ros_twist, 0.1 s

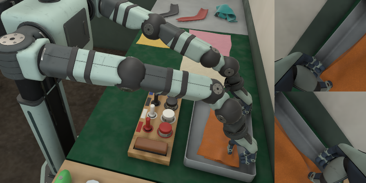R 705 -121 36, -14 -1 -99, 99 1 -14, 27, tips 12 20 104, 17 59 106, 3 59 105, -11 59 102. L 705 72 35, -14 0 -99, -99 -2 14, 29, tips 12 -19 104, 17 -59 106, 3 -64 105, -10 -59 102. Base. Camera 526 -623 681, -22 72 -66, 96 29 -1

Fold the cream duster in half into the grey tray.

right_twist: {linear: {x: -0.008, y: -0.003, z: 0.059}, angular: {x: 0.00, y: 0.00, z: 0.00}}
right_gripper: {position: 0.026}
right_thumb: {thumb_x: 0.000, thumb_y: 0.000, thumb_z: 0.000}
right_index: {index_x: 0.000, index_y: 0.000, index_z: 0.000}
right_middle: {middle_x: 0.000, middle_y: 0.000, middle_z: 0.000}
right_ring: {ring_x: 0.000, ring_y: 0.000, ring_z: 0.000}
left_twist: {linear: {x: -0.007, y: -0.003, z: 0.062}, angular: {x: 0.00, y: 0.00, z: 0.00}}
left_gripper: {position: 0.027}
left_thumb: {thumb_x: 0.000, thumb_y: 0.000, thumb_z: 0.000}
left_index: {index_x: 0.000, index_y: 0.000, index_z: 0.000}
left_middle: {middle_x: 0.000, middle_y: 0.018, middle_z: 0.001}
left_ring: {ring_x: 0.000, ring_y: 0.000, ring_z: 0.000}
cmd_vel: {linear: {x: 0.000, y: 0.000}, angular: {z: 0.00}}
